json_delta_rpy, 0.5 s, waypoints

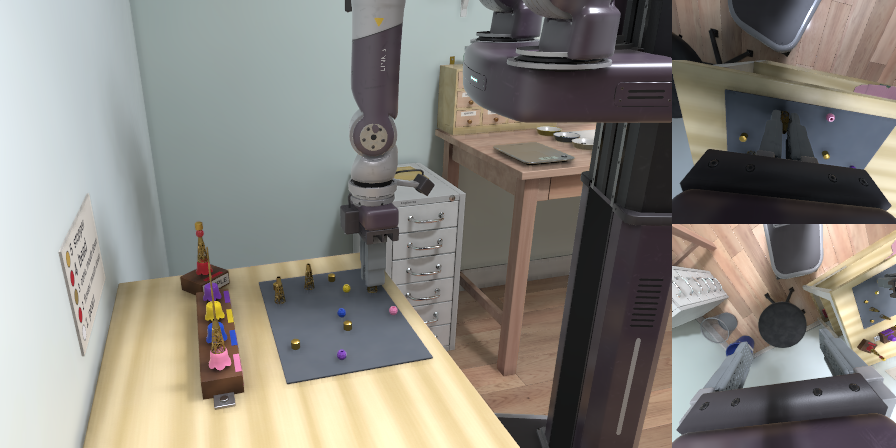R 322 -138 330, 0 0 -100, 0 100 0, 94. L 305 208 35, -1 0 -100, -33 94 0, 12. Base. Camera 285 980 431, 9 -92 -37, -100 -9 -2

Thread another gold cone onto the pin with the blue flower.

{"right": {"position": {"x": -0.3, "y": -0.2, "z": 0.1}, "rotation": {"roll": 0.0, "pitch": -0.1, "yaw": 0.0}}, "left": {"position": {"x": 46.2, "y": 41.1, "z": 50.4}, "rotation": {"roll": -0.2, "pitch": 0.0, "yaw": -0.6}, "grip": 0.10}, "base": {"forward": -0.2, "left": 0.0, "turn_left": 0.0}}
